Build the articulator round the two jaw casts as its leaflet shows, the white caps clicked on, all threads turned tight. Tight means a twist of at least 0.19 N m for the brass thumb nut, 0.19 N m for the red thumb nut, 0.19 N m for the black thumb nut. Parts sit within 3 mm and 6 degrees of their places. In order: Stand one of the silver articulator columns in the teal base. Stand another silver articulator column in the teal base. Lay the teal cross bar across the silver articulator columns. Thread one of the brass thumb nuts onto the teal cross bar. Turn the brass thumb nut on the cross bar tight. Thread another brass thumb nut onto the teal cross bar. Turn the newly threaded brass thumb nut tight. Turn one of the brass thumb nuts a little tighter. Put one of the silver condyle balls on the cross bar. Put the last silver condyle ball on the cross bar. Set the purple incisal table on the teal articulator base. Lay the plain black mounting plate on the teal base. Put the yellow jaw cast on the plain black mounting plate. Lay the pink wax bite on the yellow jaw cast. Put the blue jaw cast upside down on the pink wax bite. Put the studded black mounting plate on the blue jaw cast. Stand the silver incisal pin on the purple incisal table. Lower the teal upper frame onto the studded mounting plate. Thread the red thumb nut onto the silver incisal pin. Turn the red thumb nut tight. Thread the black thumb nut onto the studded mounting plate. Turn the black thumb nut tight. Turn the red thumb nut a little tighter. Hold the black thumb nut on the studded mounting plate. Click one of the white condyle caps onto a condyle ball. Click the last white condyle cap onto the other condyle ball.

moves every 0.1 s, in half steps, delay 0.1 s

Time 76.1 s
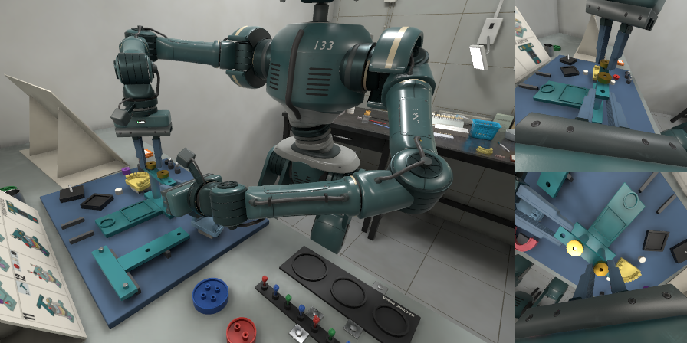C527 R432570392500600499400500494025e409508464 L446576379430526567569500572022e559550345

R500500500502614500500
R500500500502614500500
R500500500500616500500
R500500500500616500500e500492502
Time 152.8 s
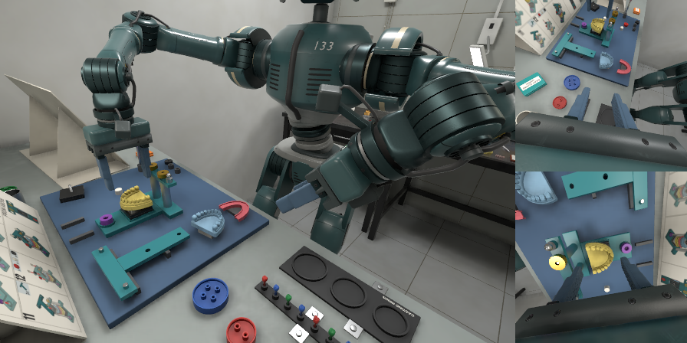C527 R429566376500600499437499422069e416496449 L508553335443571541559501581041e609517341

R614472508500410500500e516478480
R626508510500400500500e518494466
R626532510500398500500e521508455
R620552509502402500500e526522445
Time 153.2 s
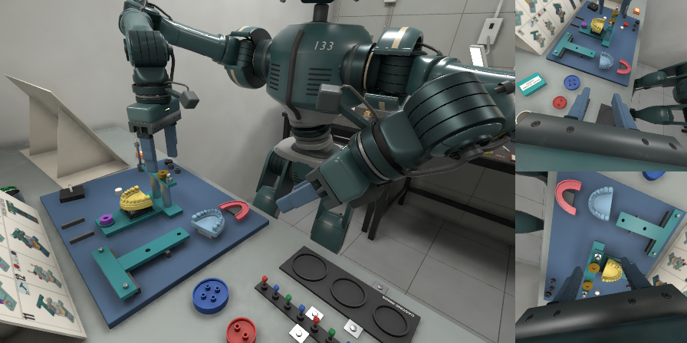C527 R453562378500600499498499400069e419494443 L508553335443571542559501581041e609517341

R616564509502408500500e530530440
R604574509500418498500e532540440
R587582506500430498500e534540444
R563576505500450500500e527538457
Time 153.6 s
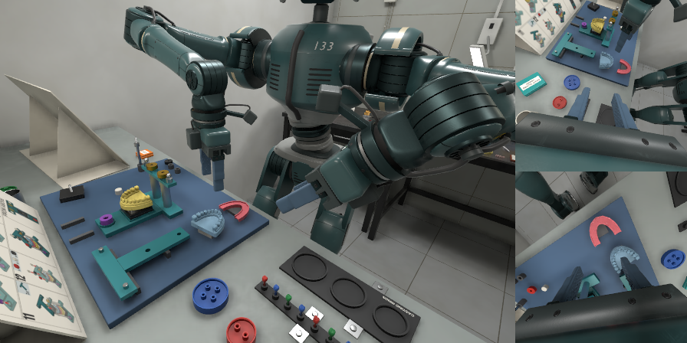C527 R476576380500600500559500419069e426502430 L508553335443571541559501581041e609517341

R534558502500474500500
R512534503500490498500
R502516500
hold
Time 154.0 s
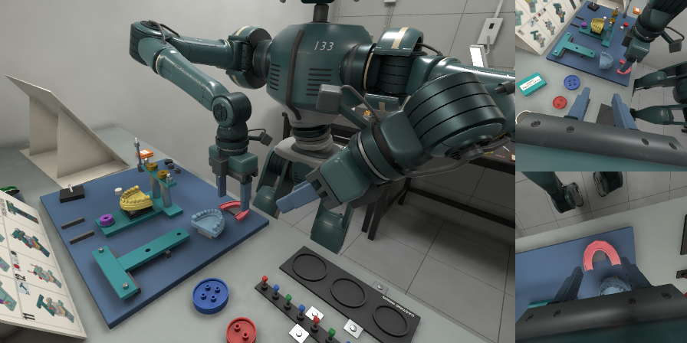C527 R482587380500600500573500431069e429507426 L508553335443571541559501581041e609517341

hold
hold
R500498500500500500521
hold
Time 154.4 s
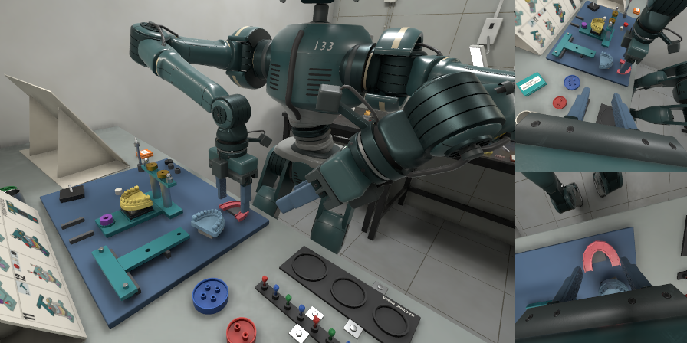C527 R482587380500600500573500431070e429507426 L508553335443571541559501581041e609517341

hold
hold
hold
hold
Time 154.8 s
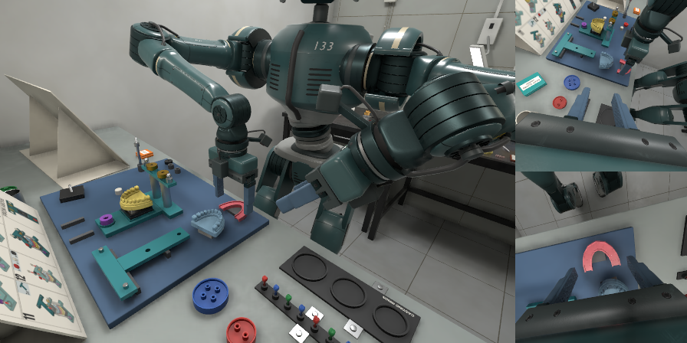C527 R482587380500600500573500431090e429507426 L508553335443571541559501581041e609517341

R498508500
R498522500
R500530500
R500526502
R500516500
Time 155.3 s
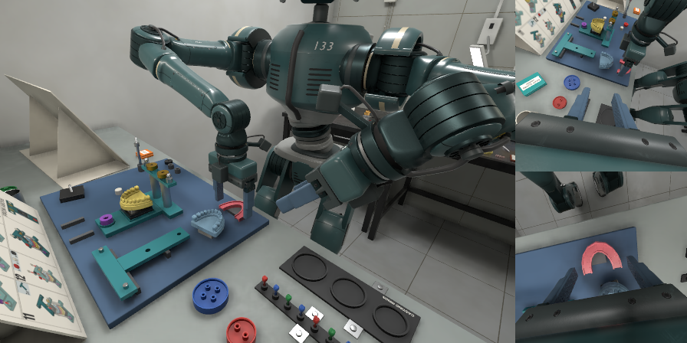C527 R482591380500600500573500431090e429509426 L508553335443571541559501581041e609517341

R500508500
hold
R500500500
hold
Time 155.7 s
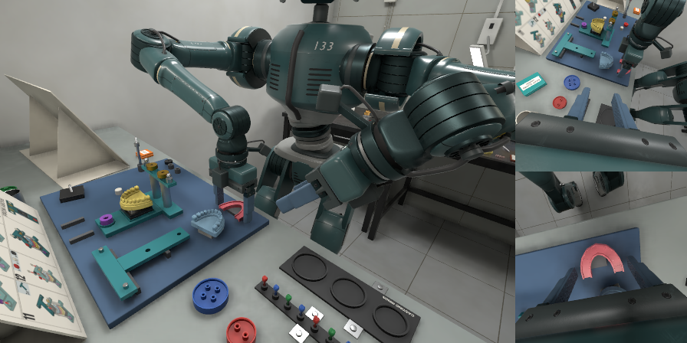C527 R482593380500600500573500431090e429510426 L508553335443571541559501581041e609517341

R500500500498502500497
R500500500
R500500500500500500497
hold
R500500500500500500497
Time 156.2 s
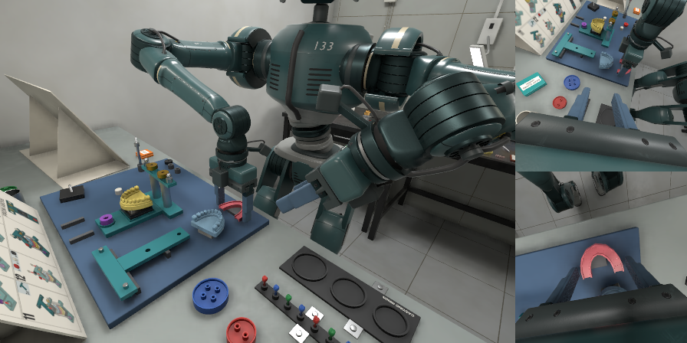C527 R482593380500600499572499431084e429510426 L508553335443571541559501581041e609517341

hold
R500500500500500500497
hold
R500500500500500500497
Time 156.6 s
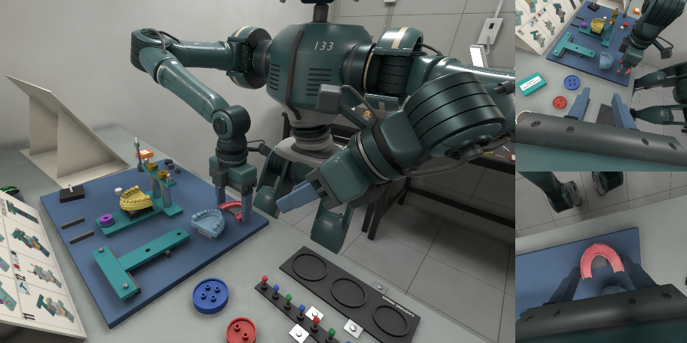C527 R482593380500600499572499431078e429510426 L508553335443571541559501581041e609517341

hold
R500500500500500500497
hold
R500500500500500500497
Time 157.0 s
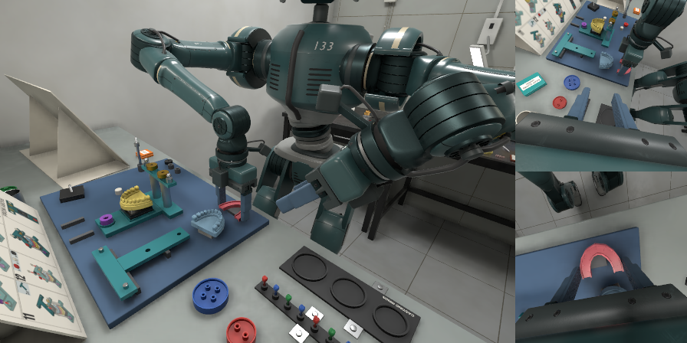C527 R482593380500600499572499431073e429510426 L508553335443571541559501581041e609517341

hold
R500500500500500500497
R500500500500500500497
R500490500
R500472500500498500497
R490440499500484500500
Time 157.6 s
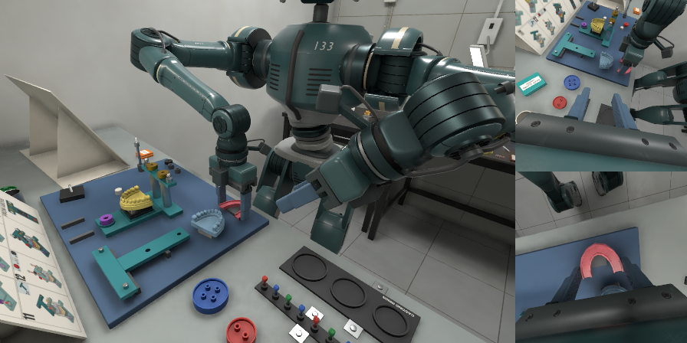C527 R482590380500600499573499431072e429509426 L508553335443571541559501581041e609517341

R476406499500460502500
R458394499500432500500
R443406496500406500500
R433428497502390500500
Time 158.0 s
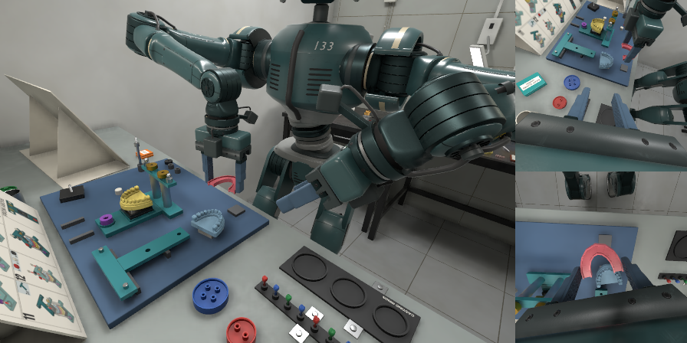C527 R474570380500600499596500470072e424500434 L508553335443571541559501581041e609517341

R431448498502384502500
R429464498500382502500
R431476498500384500500e478500537
R431484498500384500500
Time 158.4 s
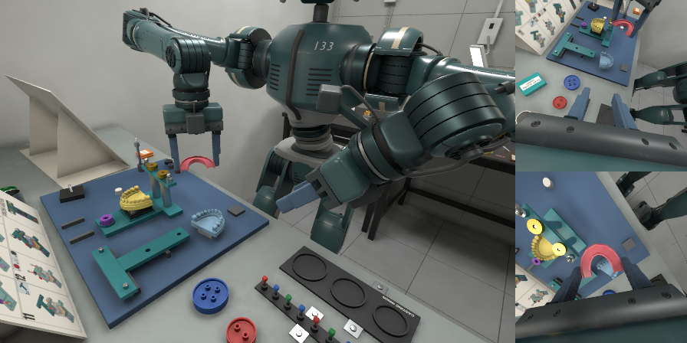C527 R460562379500600499586500551072e418499442 L508553335443571541559501581041e609517341

R431492498500384502500
R431500498500384502500
R431504498500382500500
R431512498500382500500
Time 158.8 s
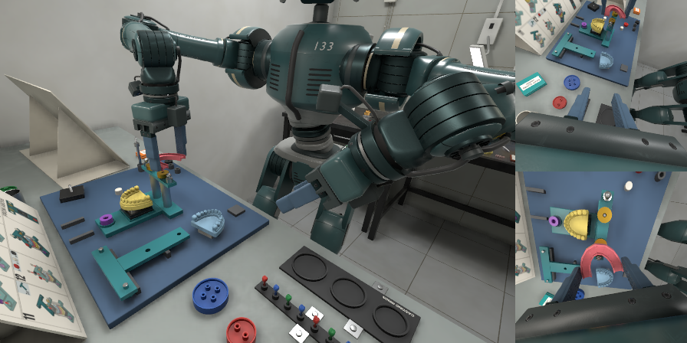C527 R445561379500600499518501598072e415503448 L508553335443571541559501581041e609517341

R431520498500384502500e488520519
R434536499500386502500e490520517
R437556499500394502500
R454566499500422502500
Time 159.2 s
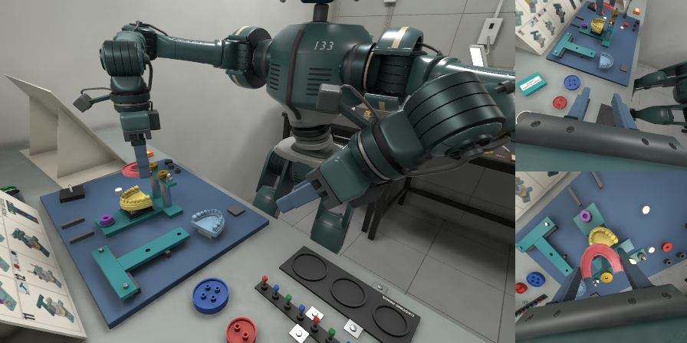C527 R431568379500600499442501581072e412508452 L508553335443571541559501581041e609517341

R478560500500460500500
R496540500
R500516500500498500500
hold
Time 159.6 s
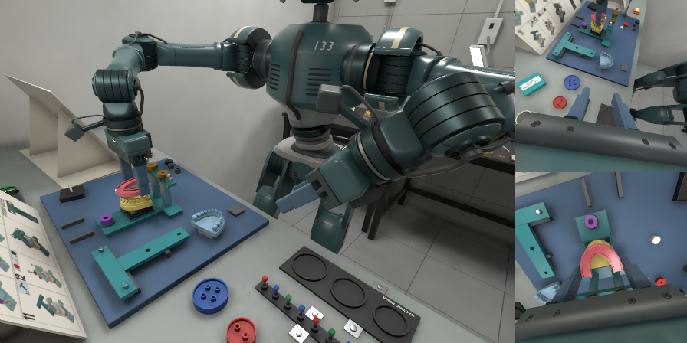C527 R428577379500600499428501570072e412512452 L508553335443571541559501581041e609517341

hold
R502500500
R502502500
R502508500500498500500
R502512500
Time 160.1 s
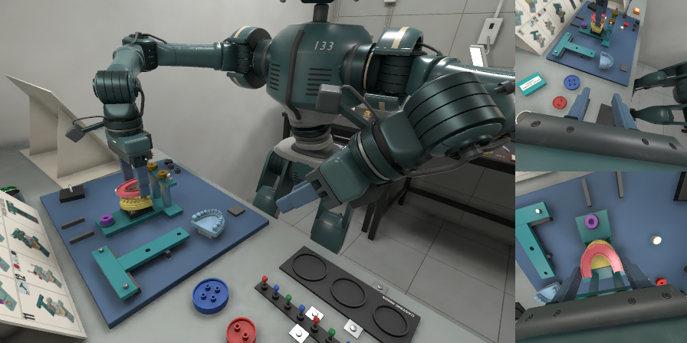C527 R428578378500600499428501569072e412513452 L508553335443571541559501581041e609517341

R500514500
R500512500502500502500
hold
R500502500500500500500
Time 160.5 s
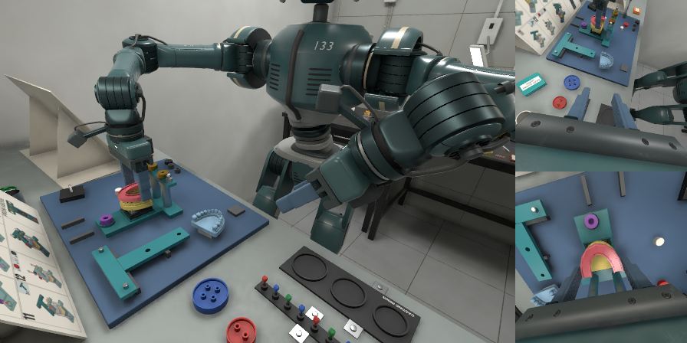C527 R428580378499600500427499569072e412514451 L508553335443571541559501581041e609517341

R500500500
hold
R502500500500500500513 L500500500500500500534
hold
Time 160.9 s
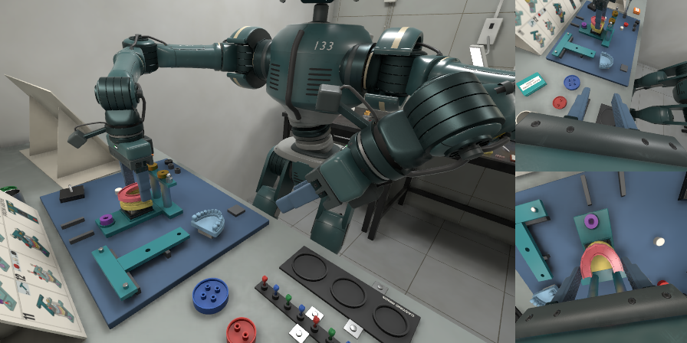C527 R428580378499600499428500569074e412514451 L508553335443571541559501581042e609517341

R500500500
hold
hold
hold
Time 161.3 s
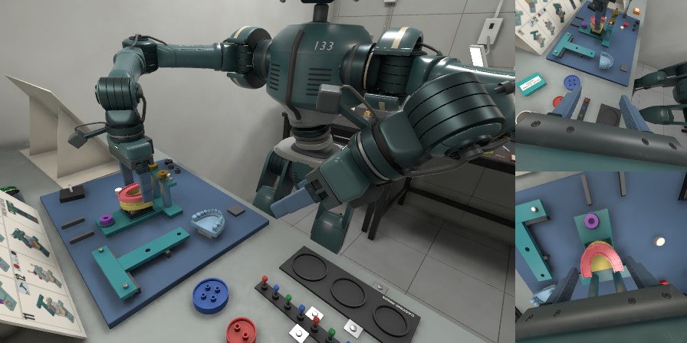C527 R428580378499600499428500569085e412514451 L508553335443571541559501581075e609517341

hold
hold
R498492502 L496502502494506501500
R498476504 L491508507484516504500
R488456517 L480514518467536510500
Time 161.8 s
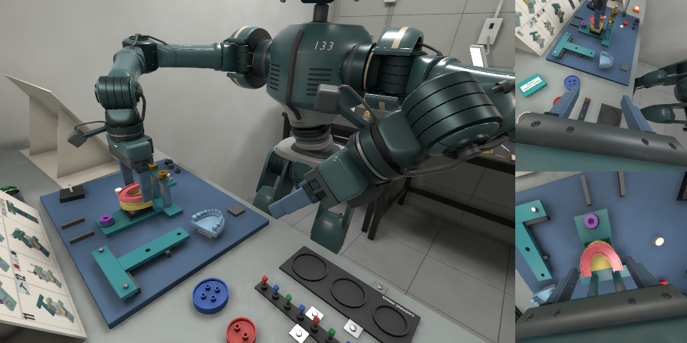C527 R428578379499600500428500569085e412513452 L507554335444572541563505577075e608517341

R469440544500502500500 L467524530449558514500
R451432570500504500500 L458530537437576515500
R441430583500504498500 L454534539433586515500
R437436587500504498500 L454534539433592515500
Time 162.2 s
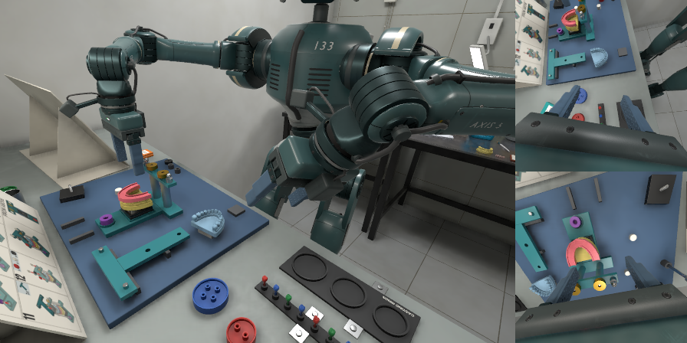C527 R419564392499600499429500570085e408508467 L499560343455583534589537528075e598519337

R441444587500504500500e492482591 L454534539437596513500e428496482
R450460574e498486575 L452534541441600509500e418492487
R465478550502502500500 L452534540446602504500e410492490
R481494528 L454534537452602501500
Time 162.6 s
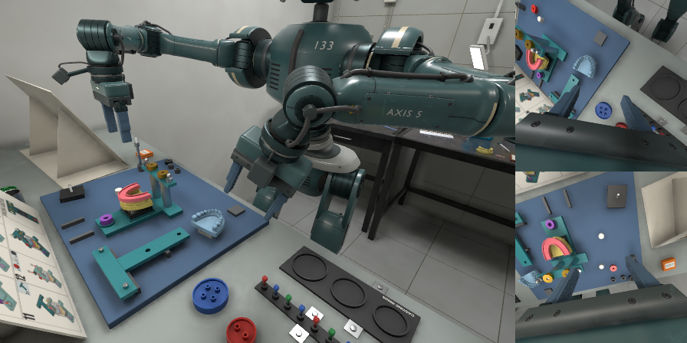C527 R409556407500600499430501572085e408506482 L489567351470593523576538447075e581518334

R491498511 L456534537456606499500
L456532539459606496500
L454536539463608492500e401492515
L454536537469608489500
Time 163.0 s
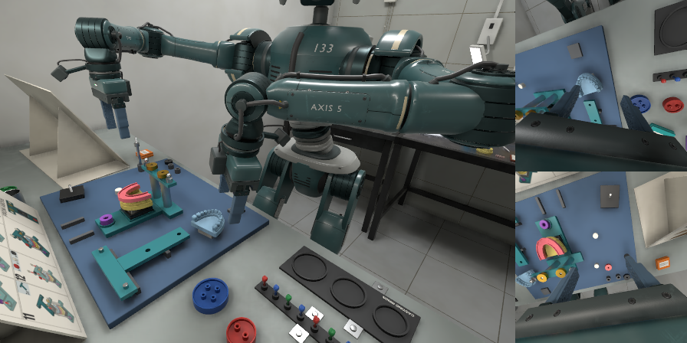C527 R408555408500600499430500572085e408506484 L479575359486598511514513402075e560518336

L456534537474606487500
L465530532483588488500
L476524521489562491500
L487516511493536495500
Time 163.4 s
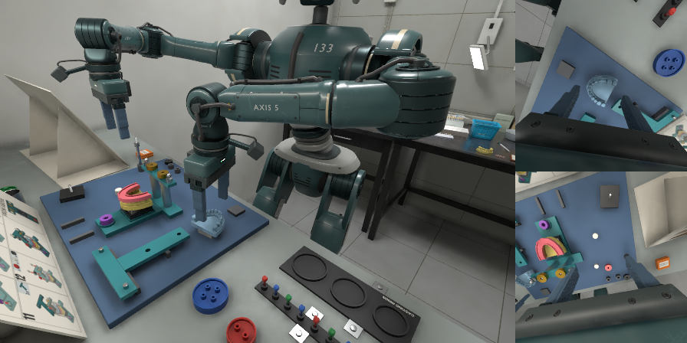C527 R408555408500600499431500572085e408506484 L472581366499600501453501412075e544518342

L494508505
hold
hold
L500500500500500500500
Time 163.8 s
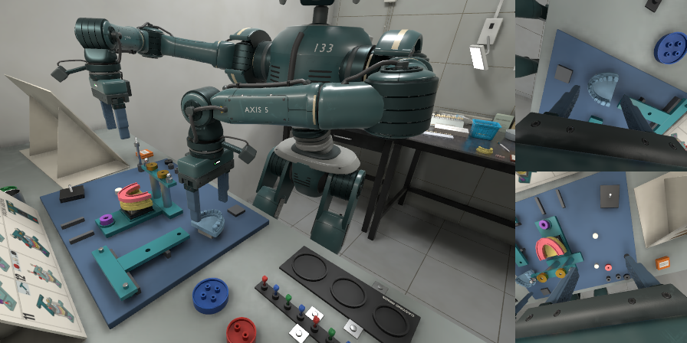C527 R408555408500600499430500572085e408506484 L471582366500600500447500415075e542519342

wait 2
L502522500
L502544500
L502548500
L500536500
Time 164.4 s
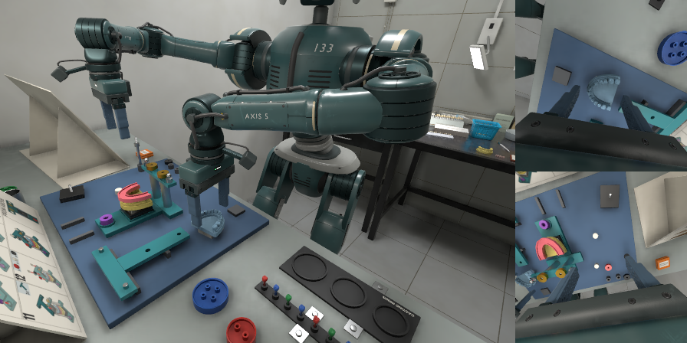C527 R408555408500600499430500572085e408506484 L471588366500600500447500415075e542522343

L500520502
hold
L500500500
hold
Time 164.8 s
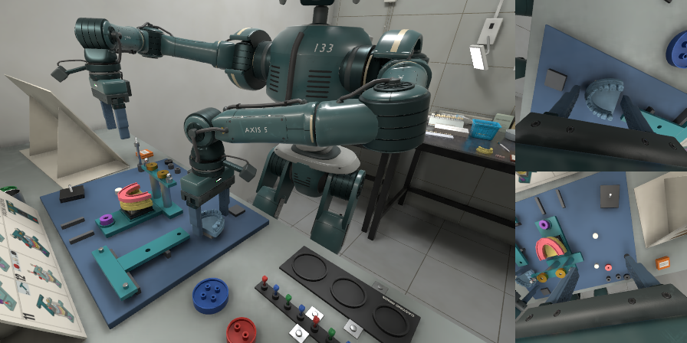C527 R408555408500600499430500572085e408506484 L471591366500600500447500415075e542524343

R500500500500500500497 L500500500500500500460
L500500500500500500460
R500500500500500500497 L500500500500500500460
R500500500500500500497 L500500500500500500460
L500500500500500500460
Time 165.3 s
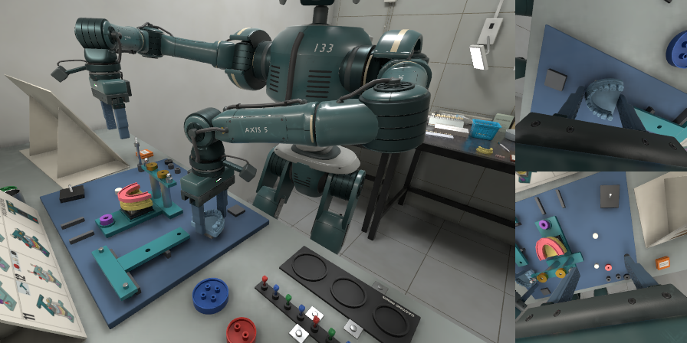C527 R408555408500600499430500572079e408506484 L471591366500600500447500415057e542524343

R500500500500500500497 L500500500500500500490
L500500500500500500490
R500500500500500500497 L500500500500500500490
hold
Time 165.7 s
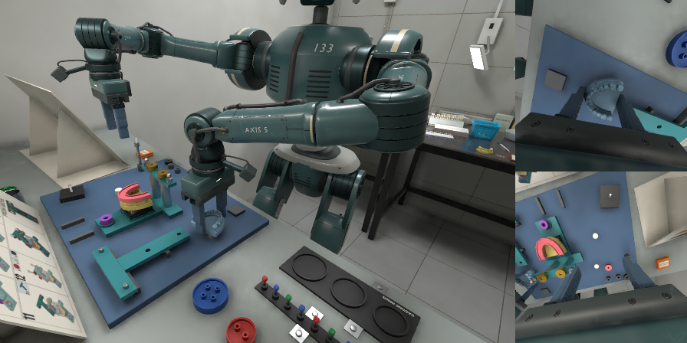C527 R408555408500600499430500572073e408506484 L471591366500600500447500415056e542524343

R500500500500500500497
hold
R500500500500500500497
hold
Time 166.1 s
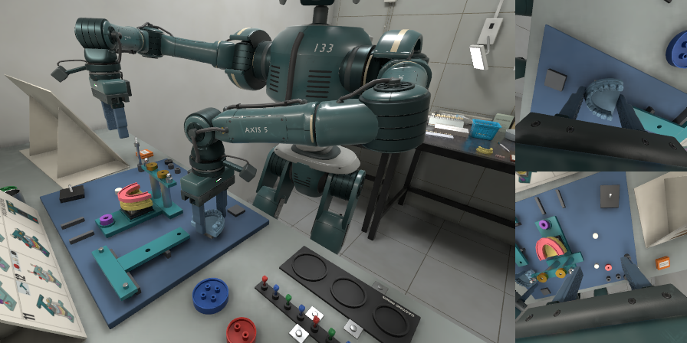C527 R408555408500600499430500572067e408506484 L471591366500600500447500415056e542524343

R500500500500500500497
hold
hold
R502498498498502498500 L500496500500498500500
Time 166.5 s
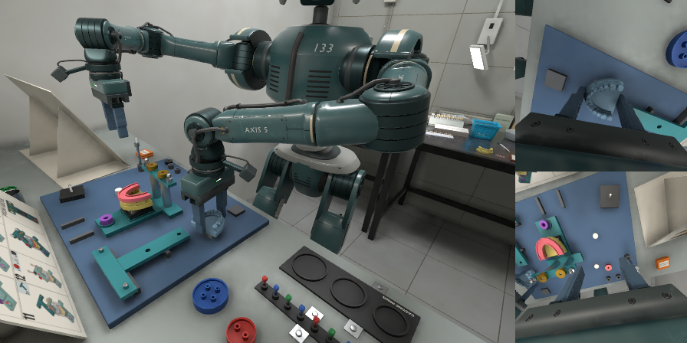C527 R408555408500600499430500572064e408506484 L471591366500600500447500415056e542524343

R513494491493510493500 L500482500504494504500
R530488481488520481500 L502462498509486511500
R560482461480536462500 L504440496525464527500
R586476442474552445500 L505420493545444541500e614504461
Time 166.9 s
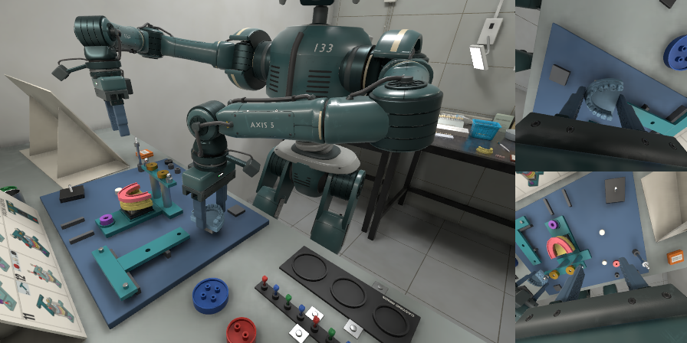C527 R415553404513599489443516581064e408507484 L471584366490599508459503409056e549523340

R603472430476560428500 L509410493562432548500e635516467
R610470425481562418500 L509406491574430546500
R608468426486558411500 L511406491581436539500
R609468428492554406500 L511406489588442535500
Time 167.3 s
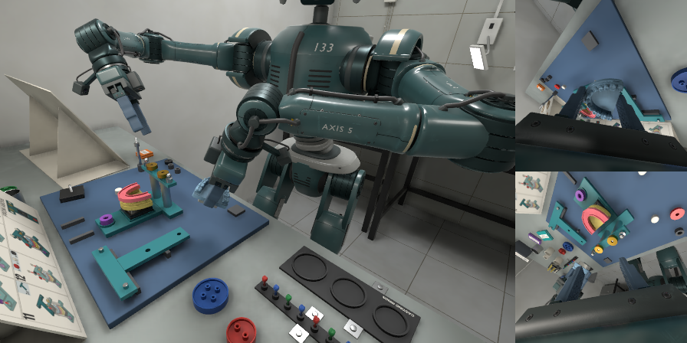C527 R437547389554575462500545589064e407513485 L474565364449577538498544410056e576529335

R607466430497546404500e499540488 L513406487594452530500
R605464430503536399500e500546478 L514406484600460527500
R599466433505526401500e504566461 L516410484601470523500
R588470440508518407500e508578459 L516418484595480520500
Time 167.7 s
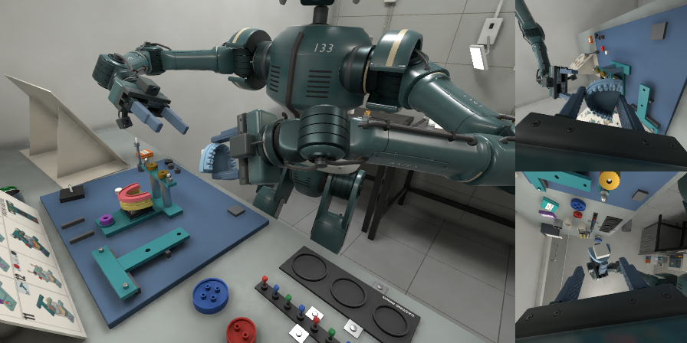C527 R458539374578528444550524583064e407523480 L477545361423529557506592462056e593540340

R566476457506510429500 L513436489572490514500
R541486473503504455500 L509460493547496509500e506544519
R519492488500502478500 L504480498523500506500
R506498497 L500494500
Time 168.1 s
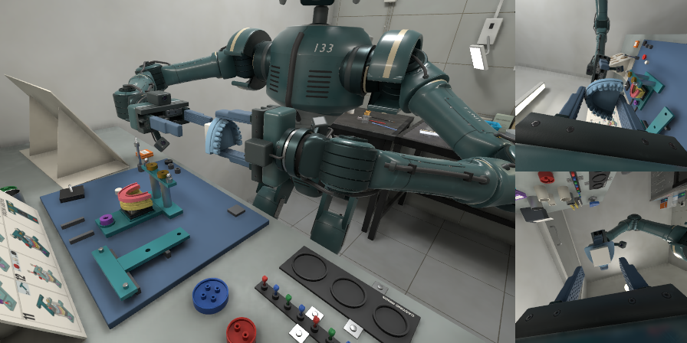C527 R468536368581500441559501581064e409534474 L479536359419501559500600499056e596548344

hold
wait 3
L500500502
L500500504
hold
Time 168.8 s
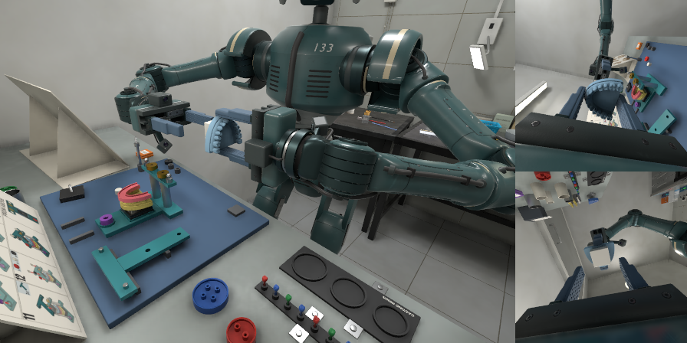C527 R468536368581499441559501581064e409534474 L479535359419500559500600499056e596548344

hold
hold
R526500483
R551500466
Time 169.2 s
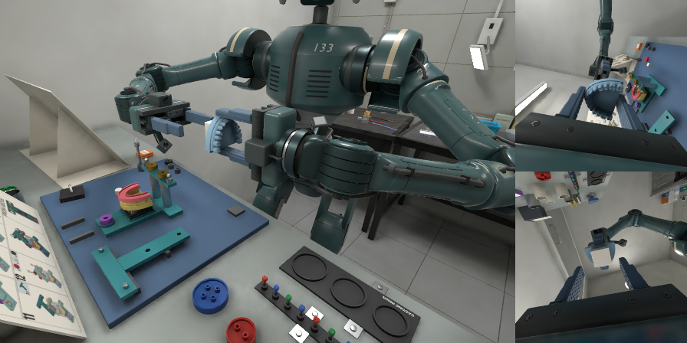C527 R470536367581499441559501581064e409534473 L479536360419500559500600499056e596548344

R552500464
R537500472500502500500
R519500486
hold
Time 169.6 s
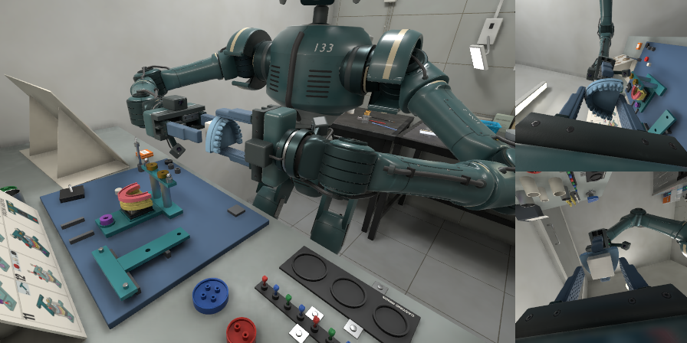C527 R478536361580499441559501580064e411536465 L479536360419500559500600499056e596548344

R502500500
hold
R500500500500500500460
R500500500500500500460
R500500500500500500460
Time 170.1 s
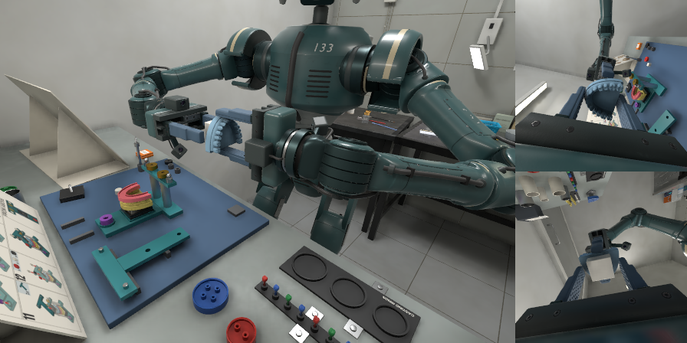C527 R478536361580499441560501580053e411536465 L479536360419500559500600499056e596548344

R500500500500500500460
R500500500500500500460
hold
hold
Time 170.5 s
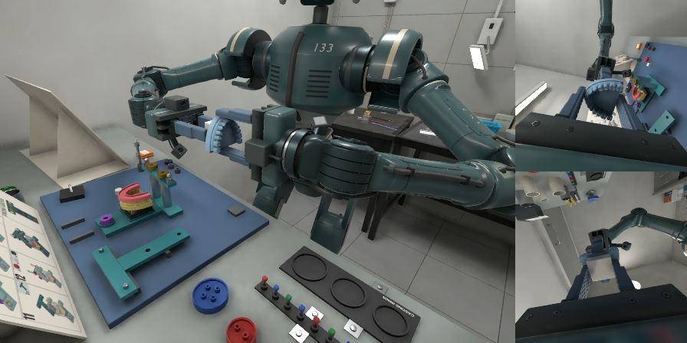C527 R478536361580499440560501580039e411536465 L479536360419500559500600499056e596548344

hold
L498500500500500500520
hold
L500500500
hold
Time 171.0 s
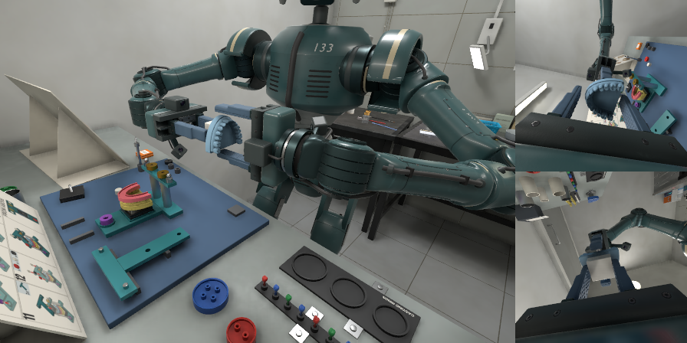C527 R478536361580499440560501580039e411536465 L479536360419500559500600499076e596548343

hold
hold
R494500503506500501500 L508500495
R486506504518500502500 L523500485e515510508
R473514507539502504500 L547500467502498500500e530520519
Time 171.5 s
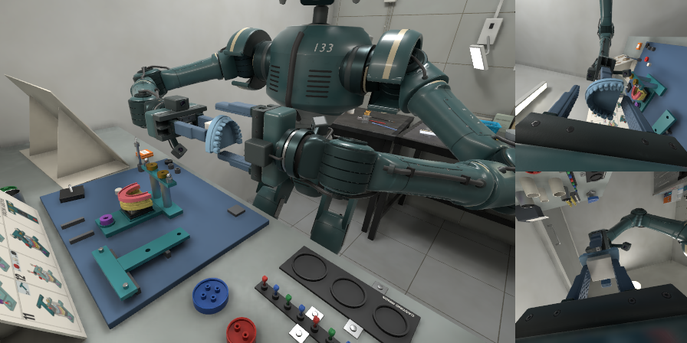C527 R477536361580501440560498580039e410533466 L480535359419500559500600499076e597549344

R455524511565506507500 L574502444504498496500e547512523
R437532517586514511500 L587512434513498474500e556488516
R426536520594524514500 L582526443531496438500e555452502
R420538523596534516500 L567536452547488412500
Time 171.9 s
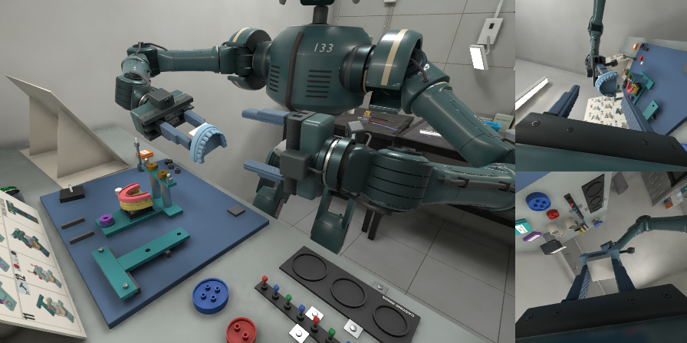C527 R467542364575535444566464566039e408508466 L495537348419507558513599506076e608546347

R418538523595544520500e536366476 L554538462550478404500
R418540525589552524500e543388469 L547540467550470404500
R418538525581558527500e536428466 L541538471548460406500
R416540527576564530500e528462461 L535538474544452411500
